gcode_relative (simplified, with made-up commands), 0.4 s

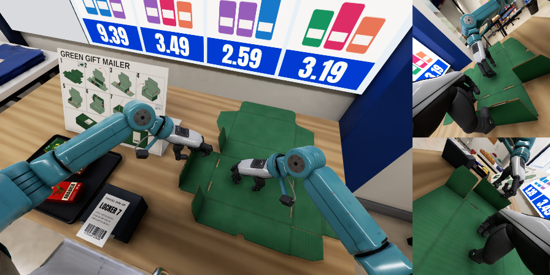R 463 4 18, 1 0 -100, 21 98 1, 40, tips 14 20 124, 21 74 126, 4 75 125. L 468 179 73, 5 -11 -99, -41 91 -12, 22, tips 18 -22 104, 17 -75 108, 6 -44 74. Base. Head 19 50. Camera 144 25 595, 61 21 -77, 33 -94 0

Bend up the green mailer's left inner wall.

T1 G91 G1 X0.0 Y0.0 Z0.0 A0.0 B0.0 C0.0 S39.3
T1 M100 (thumb) 1.3 -0.5 -0.7
T1 M100 (index) -0.6 1.0 -0.7
T2 G91 G1 X0.5 Y-18.4 Z-12.5 A-0.1 B-0.1 C-0.1 S26.7
T2 M100 (thumb) -0.5 2.8 1.7
